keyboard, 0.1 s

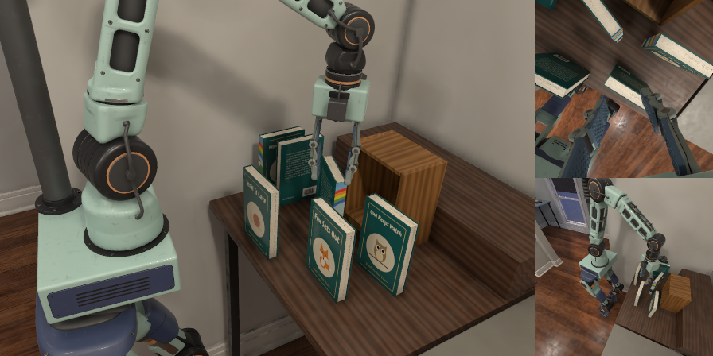R 137 476 803, -1 100 -1, 96 1 -27, 52. Base. Camera 752, 1 53 85, 100 -2 0

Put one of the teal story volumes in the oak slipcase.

> d7 f9 w21 q5
